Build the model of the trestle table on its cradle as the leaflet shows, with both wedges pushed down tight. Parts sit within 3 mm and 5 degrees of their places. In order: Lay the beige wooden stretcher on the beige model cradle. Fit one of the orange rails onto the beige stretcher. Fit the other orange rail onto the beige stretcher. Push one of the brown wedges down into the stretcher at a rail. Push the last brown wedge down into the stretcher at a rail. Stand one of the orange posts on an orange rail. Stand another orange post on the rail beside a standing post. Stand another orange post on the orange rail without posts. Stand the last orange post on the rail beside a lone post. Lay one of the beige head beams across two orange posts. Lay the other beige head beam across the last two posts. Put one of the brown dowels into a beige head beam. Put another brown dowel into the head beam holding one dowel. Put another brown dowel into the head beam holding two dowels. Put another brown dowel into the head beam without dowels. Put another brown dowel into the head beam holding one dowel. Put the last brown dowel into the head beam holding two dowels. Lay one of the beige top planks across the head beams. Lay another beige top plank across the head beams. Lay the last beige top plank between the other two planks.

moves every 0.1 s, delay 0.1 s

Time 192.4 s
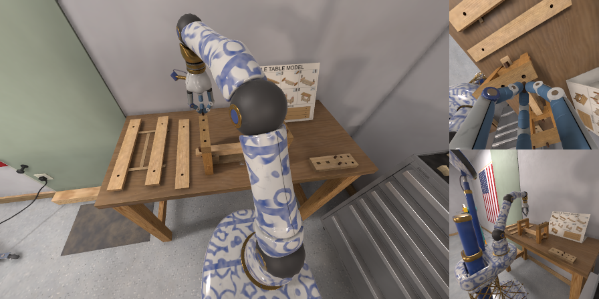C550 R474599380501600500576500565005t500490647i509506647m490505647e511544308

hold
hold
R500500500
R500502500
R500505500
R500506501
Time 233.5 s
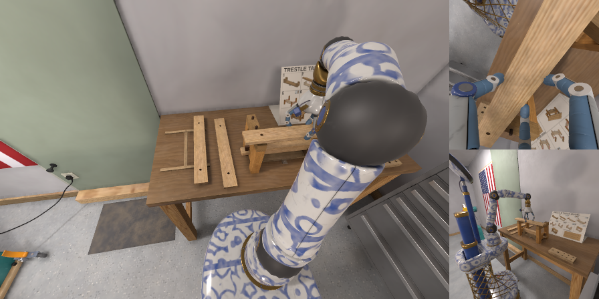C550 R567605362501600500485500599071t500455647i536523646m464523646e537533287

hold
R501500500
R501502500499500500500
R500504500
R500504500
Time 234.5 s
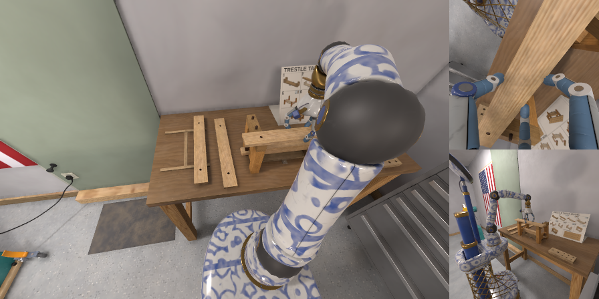C550 R567607362501600499485501599072t500454647i536523646m464523646e538533287

R500500500t500501500i501499500m499499500
Rt500501500i499500500m500500501
Rt500499500i501500500m499500500
Rt500499500i502500500m499500500
Rt500499500i503500500m498500500
R500498500t500498500i503501500m497501500
R500490500t500492500i510504500m490504500
R496482501500499500500t500490500i512505500m487505500
R480481504500492500500t500494500i509503500m491503500
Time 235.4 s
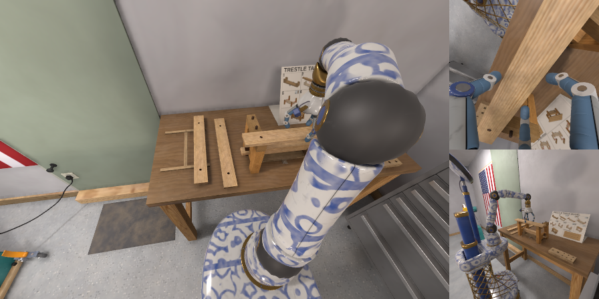C550 R567604362501600499485501599086t500447647i543527646m457526647e537533287

R462485509500484500500
R450488512499479500500
R444489513499476501500
R441491514500475502500
R440493514500475501500
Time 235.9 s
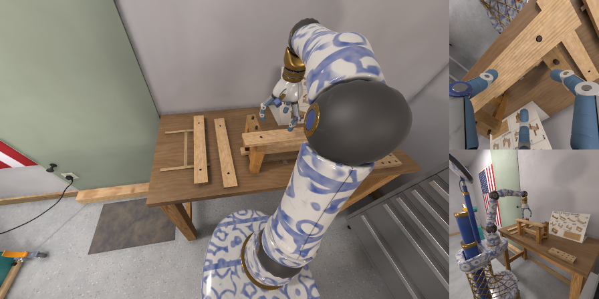C550 R543597367501600499452502588098t500443647i549528646m451528647e534533287

R441500514500475501500
R441507514500475501500
R442514514500476501500
R444520513501476502500e494508521
R447526512501477502500
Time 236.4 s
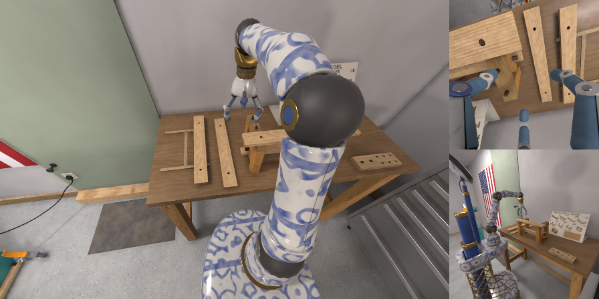C550 R510600374501600498417502555098t500443647i549528646m451528647e529535295

R449531512501478501500
R450535512501479501500
R453537511500480501500
R454539511500481501500
R455540511501481501500
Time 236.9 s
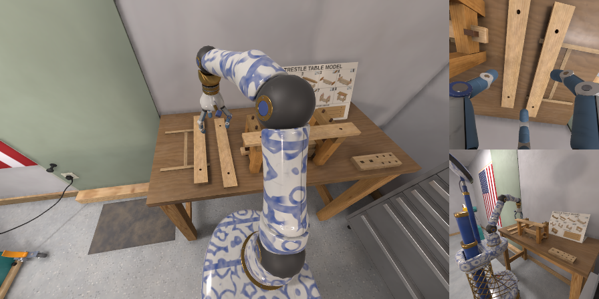C550 R482618381500600498401501517098t500443647i549529646m451528647e522543310

R458540510502482501500
R464540509501485501500
R475540507501489501500
R485538504501493500500
R494530502
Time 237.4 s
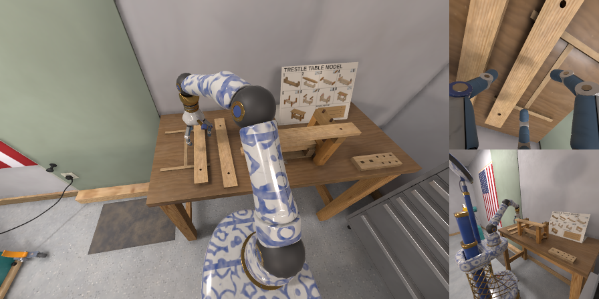C550 R462640385500600499401500489098t500443647i549529646m451528647e512555323

R499522501
R501512500501500501500
hold
hold
hold
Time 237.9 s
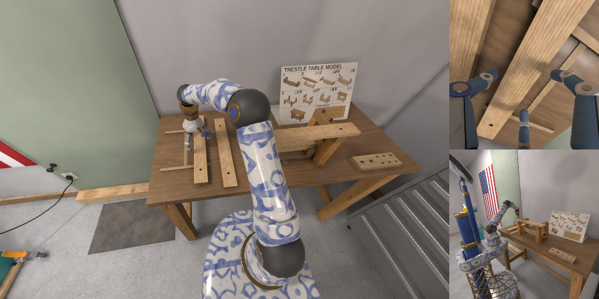C550 R461648385500600500401500487098t500443647i549529646m451528647e510558326

R500505500
R501511500
R501512501
R501510500
R500506500
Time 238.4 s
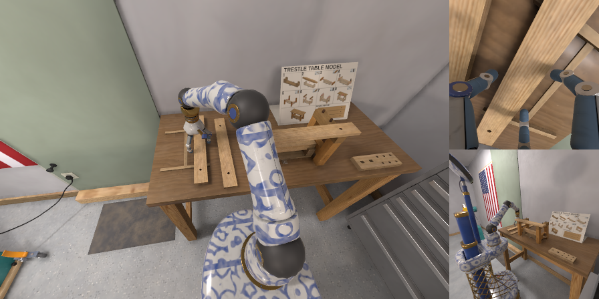C550 R462653385500600500401500487098t500443647i549529646m451528647e510560327

hold
hold
hold
Rt500514500i488493500m512493500
hold
hold
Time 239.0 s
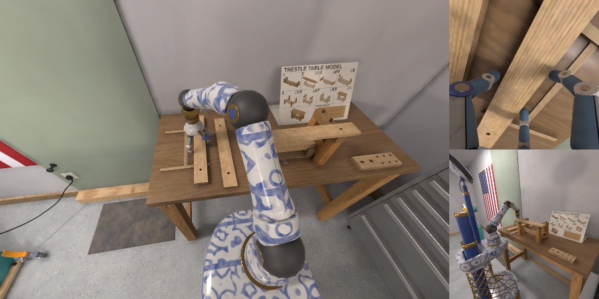C550 R462654385500600500401500487084t500450647i544525646m456525647e510560328

Rt500506499i494496500m506496499
Rt500510498i493495500m507495499
Rt500513497i492493500m508493499
Rt500516497i492491500m508491499
Rt500518496i494489499m506489499
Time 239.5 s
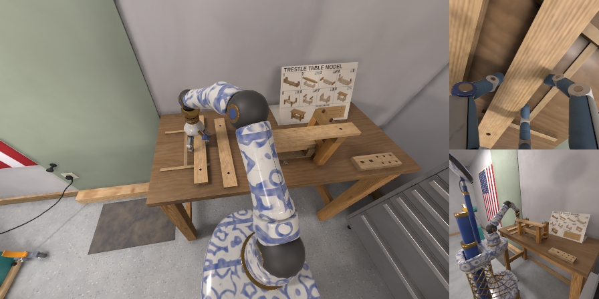C550 R462654385500600500401500487071t500454647i536523647m464524647e510560328

Rt500519496i496488498m505488499
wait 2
R500487500
R501474500500501500500
R508460500500503500500
R515451501500506500500
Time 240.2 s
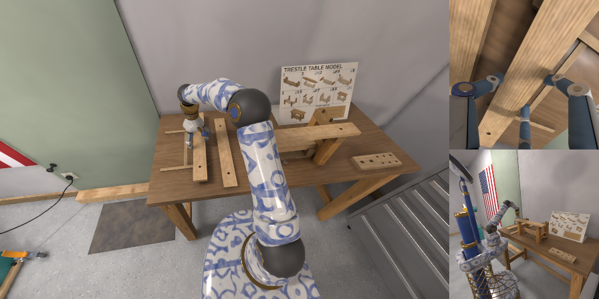C550 R462646385500600500401500488071t500455647i536523647m464523647e511558326

R527450501500512500500
R539453501499517500500
R545455502499519500500
R545457502499520500500
R545458502499520499500
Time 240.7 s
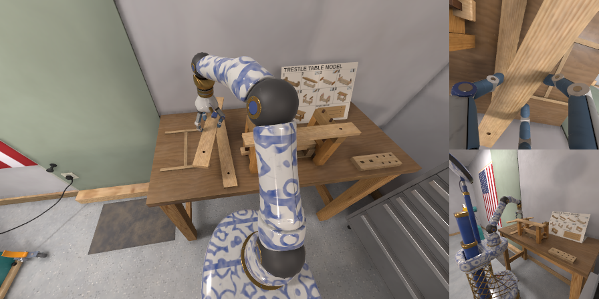C550 R480620386499600500401499516071t500455647i536523647m464523647e519548317

R545459502499520499500
R545464502499520499500
R545469502500520500500
R545474502500519500500
R543478502499519499500
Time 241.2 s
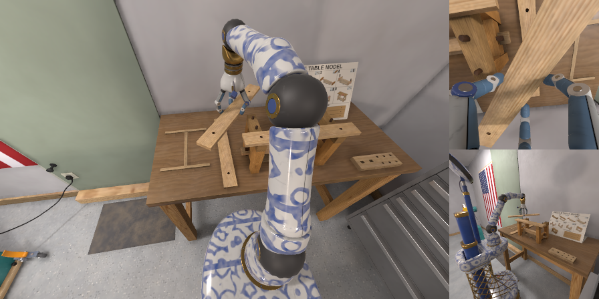C550 R505600388499600500414499552071t500455647i536523647m464523647e527542310

R541483502499519499500
R540487502500518499500
R538491501500516499500
R536495502500515500500
R534499502500515500500
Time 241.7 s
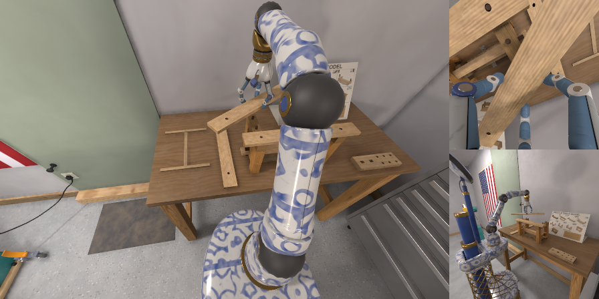C550 R527593389499600500437500577071t500455647i536523647m464523647e532542309

R532501501500514499500
R530502501500513499500
R530503501500513499500
R530503501500513499500
R530503501500513500500
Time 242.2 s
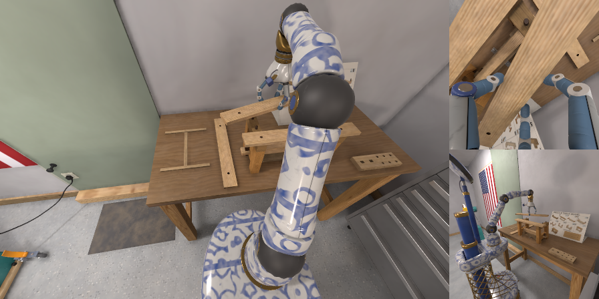C550 R545594390500600500459500591071t500455647i536523647m464523647e537543310

R529503501500513500500
R529504501500513499500
R527505501500512499500
R524507501500510500500
R514511501500506500500
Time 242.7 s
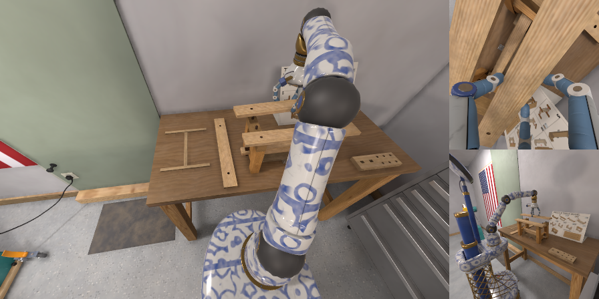C550 R561597391500600500482500598071t500455647i536523647m464523647e542545312

R505512500
R500507500
hold
hold
hold
hold
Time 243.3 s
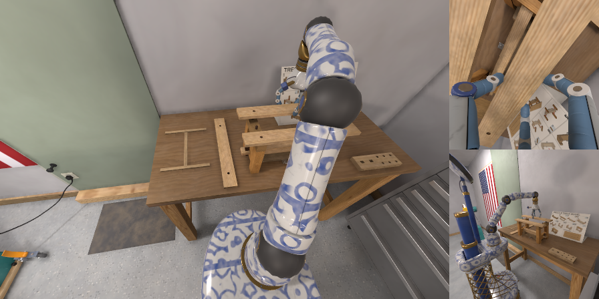C550 R563601391500600500486500599071t500455647i536523647m464523647e543545313

R500501499
R500502499501500500500
R500503500
R500503500
R500504500
R500503500
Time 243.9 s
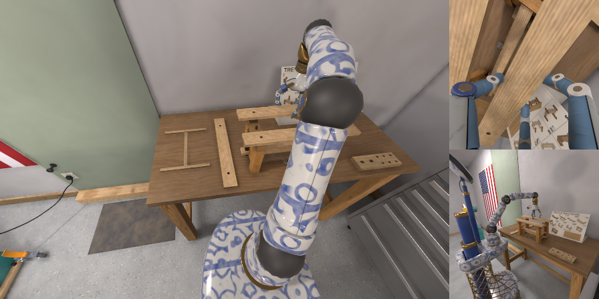C550 R563603391500600500486499599071t500455647i536523647m464523647e543545312

R500503500
R500504500
R500503499
hold
R500499500
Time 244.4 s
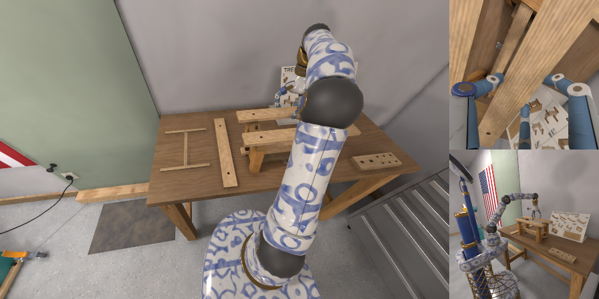C550 R563605391500600500486500599071t500455647i536523647m464523647e543545312

hold
hold
R500500500
R500502500
R500504500
R500504500
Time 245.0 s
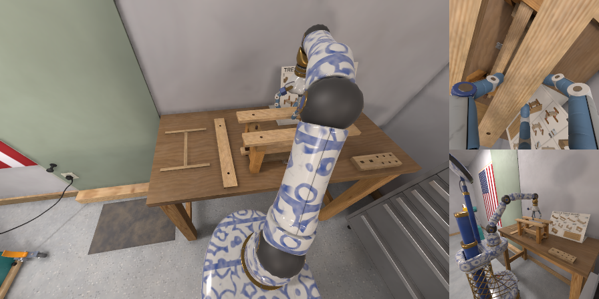C550 R563606391500600500486499599071t500455647i536523647m464523647e543545312

R500503500
hold
R499500500
hold
hold
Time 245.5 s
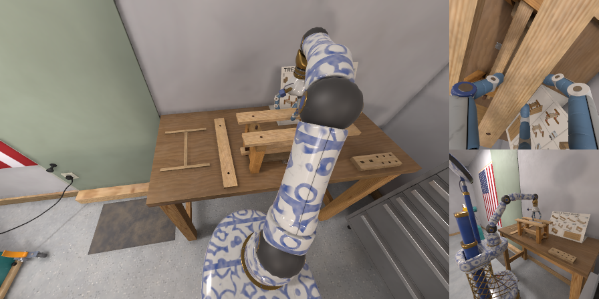C550 R563607391500600500486500599071t500455647i536523647m464523647e543545312

hold
R500500500t500502500i501499500m499499500
Rt500501500
Rt500500499i501500500m499500500
Rt500500499i501500500m499500500
Rt500499500i502501500m498501500
R500498500t500498500i503501500m497501500
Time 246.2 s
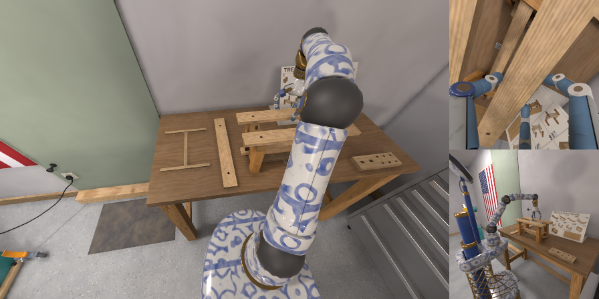C550 R563607391500600501486499599074t500452646i537524647m463524647e543545312

R500490500t500495501i507503500m493503500
R498481498t500490500i511505499m489505499
R486478492t500493500m490504499
R473477485i506502500m494502500
R462475479i503500500
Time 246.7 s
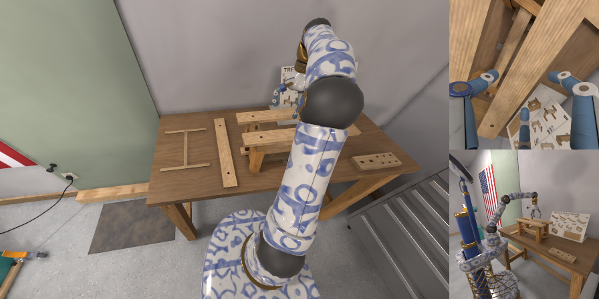C550 R560601389500600501486499599094t500443647i546528647m453529647e542543310

R454474476
R450474474
R449476475499498501500
R445485480499490501500
R442497487499482500500
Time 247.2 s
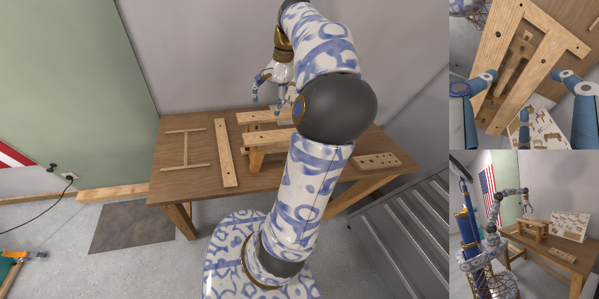C550 R536587376500600501485499599098t500443646i549528647m451529647e533535296

R444511495499474500500
R448522501499469501500
R451527505499467501500
R453528506500467501500
R453528506500467501500
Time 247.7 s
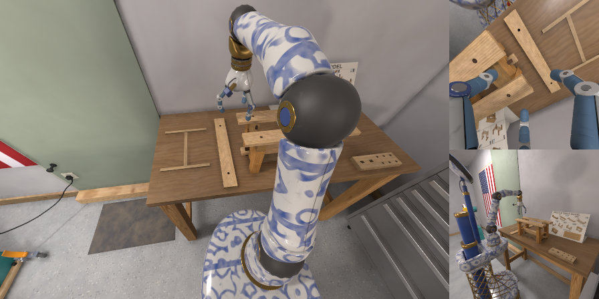C550 R506594374500600500439501579098t500443646i549529647m451529647e527536296

R454528507500466501500
R454529507500466501500
R454529506501467501500e490513523
R457531506501468501500e490514524
R464534507501469501500
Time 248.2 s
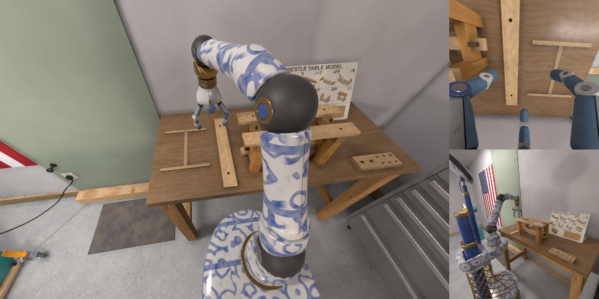C550 R480610377500600499403500526098t500443646i549529647m451529647e521541307

R481537507501476500500
R500537505500484500500
R513531503500492501500
R519526503501497501500
R520522502
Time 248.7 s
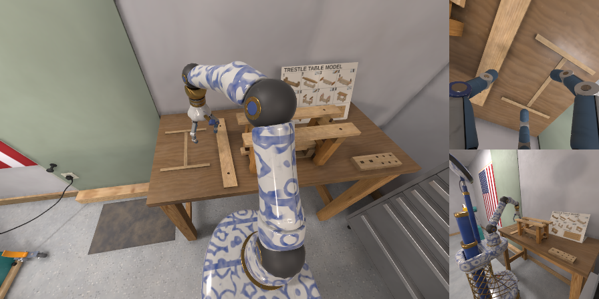C550 R472630380500600499401500486098t500443646i549529647m451529647e519547316

R521521502
R521521502
R521522502
R521522502
R520521502
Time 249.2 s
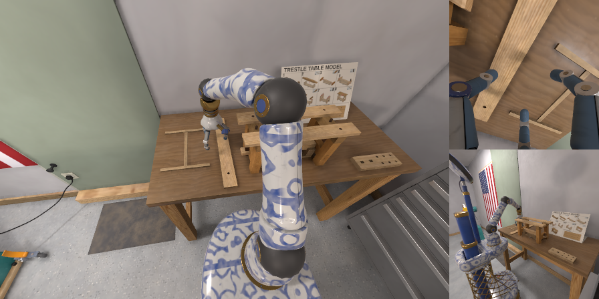C550 R483642381499600500401499486098t500443646i549529647m451529647e523548318

R518518501
R514514501
R508508500
hold
hold
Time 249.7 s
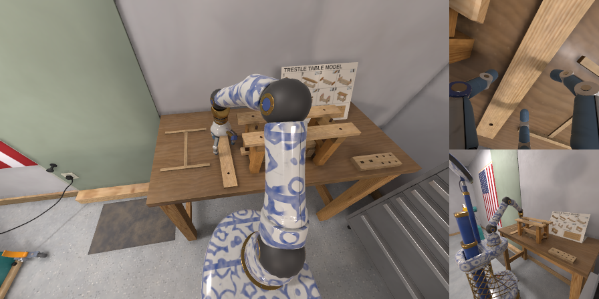C550 R492651382499600500401499486098t500443646i549529647m451529647e526549319

hold
R500505500
R500511500
R500513500
R500510500
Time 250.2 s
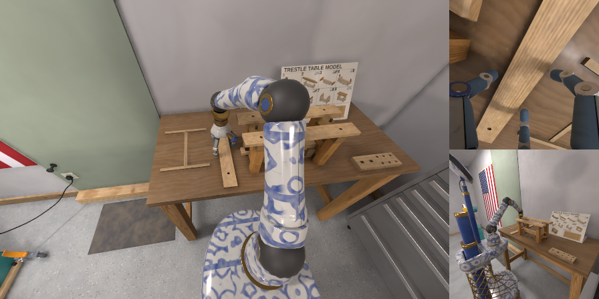C550 R492654382500600500401500486098t500443646i549529647m451529647e526550320

R500505500
hold
hold
Rt500512500i491495500m509494500
R500500500499500500500t500514500i488493500m512493500
hold
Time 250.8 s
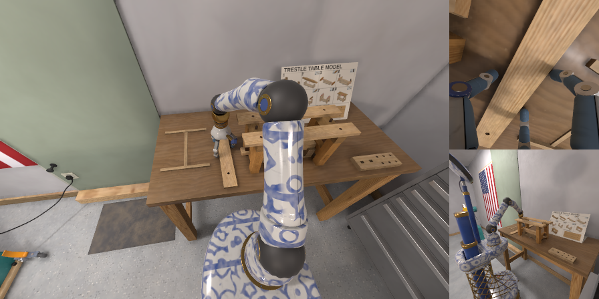C550 R492656382500600500401500486093t500446647i548528647m453528647e526551321

Rt500507500
Rt500511499i494495500m505495499
Rt500514498i493493499m506493498
Rt500517497i492491499m507492498
R500500500t500519496i492489498m507490498
Rt500520496i492488498m507488498
Rt500521495i493486497m506486498
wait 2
R497488502
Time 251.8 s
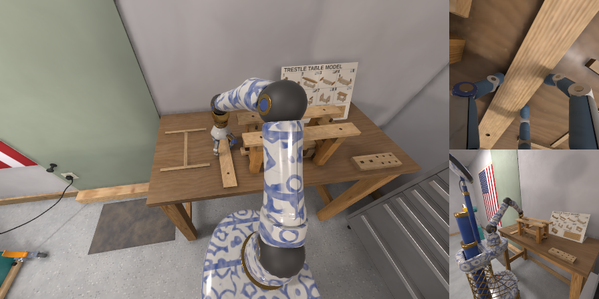C550 R492656382500600499401500486072t500455647i537523647m463523646e526551322

R492476504
R483464508499500500500
R474455513
R470450516500501500500
R472447515500502500500
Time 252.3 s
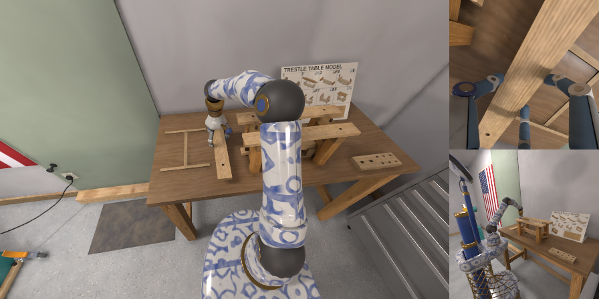C550 R485641385500600498401499486072t500455647i537523647m463523646e523550321

R484444512500507500500
R499442509500512499500
R515446505500516499500
R526452501500519500500
R532455499501520500500
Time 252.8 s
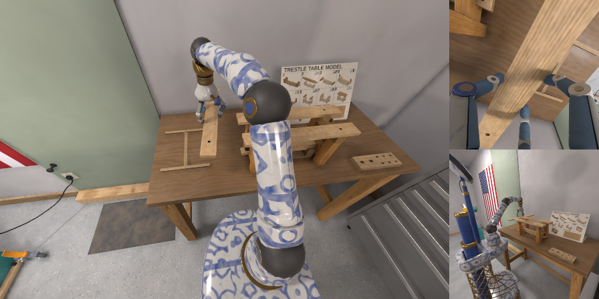C550 R480611391500600498400500503072t500455647i537523647m463523646e518551321

R533456498500520499500
R532459498500520499500
R532462497500520499500
R533466495500520499500
R532469494500520499500
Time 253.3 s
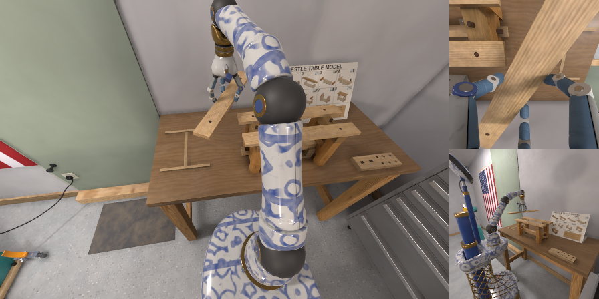C550 R498588390500600499409500541072t500455647i537523647m463523646e523547317

R532472493500520499500
R532476491500519499500
R531481490500519499500
R531483489500520499500
R532486487500520499500
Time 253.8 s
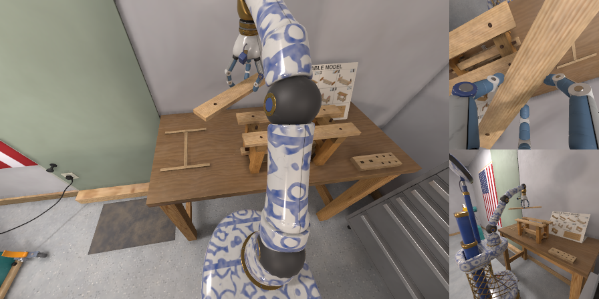C550 R515574386501600500430501572072t500455647i537523647m463523646e528545314

R532490486500520499500
R531493485500519499500
R532495485500519499500
R535499486501519499500
R538505487501518499500
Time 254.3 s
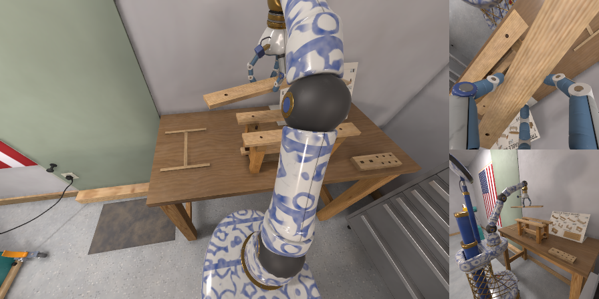C550 R533569379502600500462501593072t500455647i537523647m463523646e533540305

R536513490500514499500
R531520495500510500500
R525523499500505500500
R521523500
R518523501
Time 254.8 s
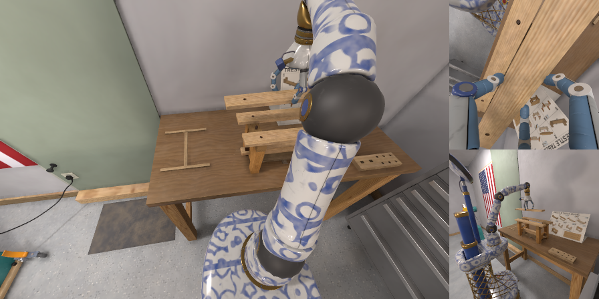C550 R551577375502600500485500599072t500455647i537523647m463523646e537537298

R517523502
R517524502
R517524502
R516523501
R513522501
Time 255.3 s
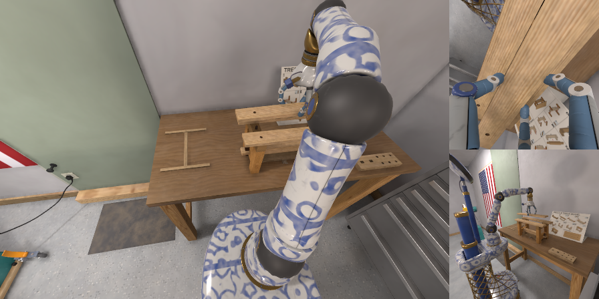C550 R561591376502600500485500599072t500455647i537523647m463523646e539537298

R507518501
R502514500
R500508499
hold
hold
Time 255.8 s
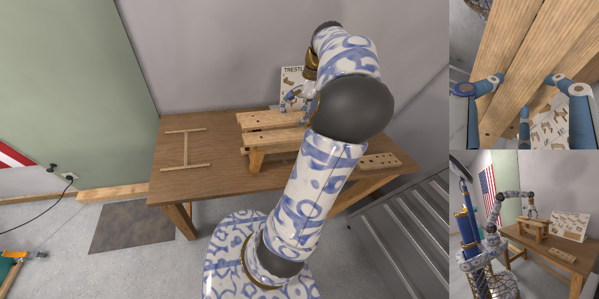C550 R565601376502600500485500599072t500455647i537523647m463523646e540537298

hold
hold
R499501499
R499503499
R500504500
R500504500
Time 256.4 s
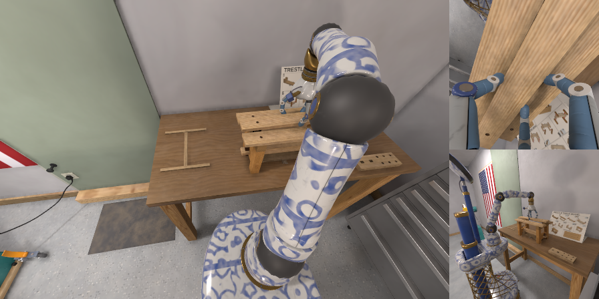C550 R565602376502600500485500599072t500455647i537523647m463523646e540537298

R500504500
R500503500
R500502500
hold
hold
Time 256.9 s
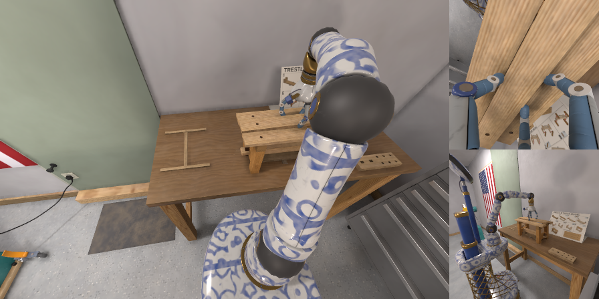C550 R565604376502600500485500599072t500455647i537523647m463523646e540537298

R500500500t500502500i501499500m500499500
Rt500501500i500499500
Rt500500499i501500500m499500500
Rt500500499i501500500m499500500
Rt500499500i502501500m498500500
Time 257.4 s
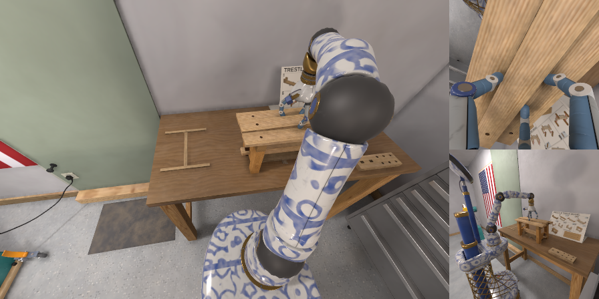C550 R565604376502600500485500599075t500452647i538524647m462524647e540537298

R500498500t500496500i504502500m496502500
R500489499t500491500i509504500m491504500
R499480498t500491500i510504500m490505500
R496473490t500494500
R493470481499500500500
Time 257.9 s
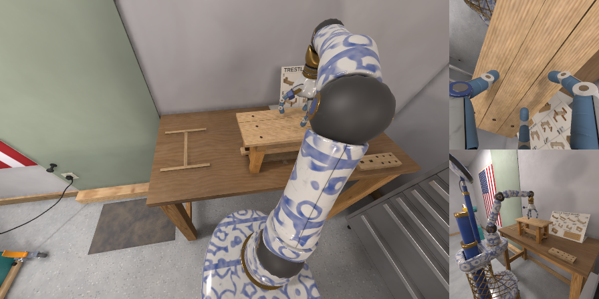C550 R564598375502600500485500599094t500444647i547528647m453528647e540537297

R492468475
R492470474
R493476479
R495483485
R498491493
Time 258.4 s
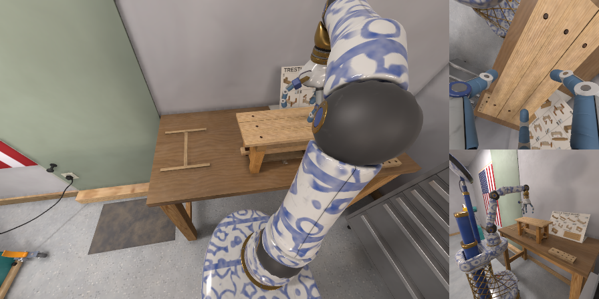C550 R560582363503600500485500599097t500443646i549529647m451529647e536533287

hold
R500500500
hold
hold
hold
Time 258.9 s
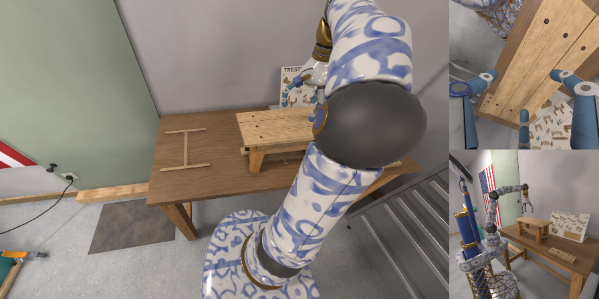C550 R560581362502600499485501599097t500443646i549529647m451529647e536533285

hold
hold
hold
hold
hold
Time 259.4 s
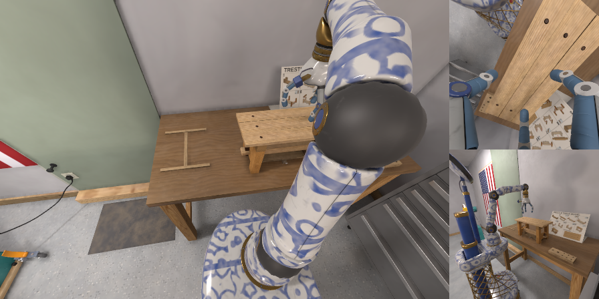C550 R560581362502600499485501599097t500443646i549529647m451529647e536533285

done
